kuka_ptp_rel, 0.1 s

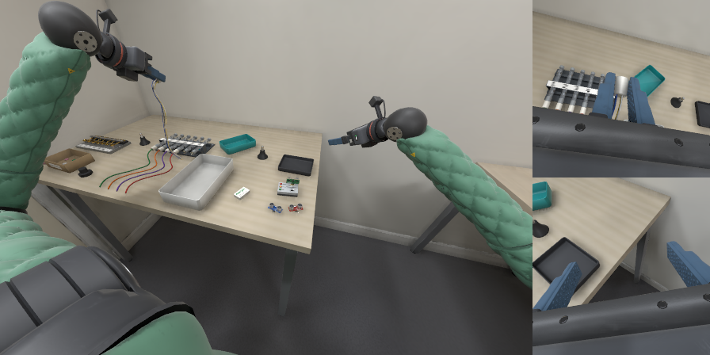R joints 64 28 -51 112 -126 65 12, 809 70 146, 55 66 -51, 81 -57 14, 110. L joints -13 74 60 128 -111 87 30, 544 646 335, 84 17 -52, 20 -98 0, 17. Torso joints 454. Camera 135 44 427, 70 37 -61, 46 -89 0

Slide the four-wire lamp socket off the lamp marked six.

L: GRIP(0.4)
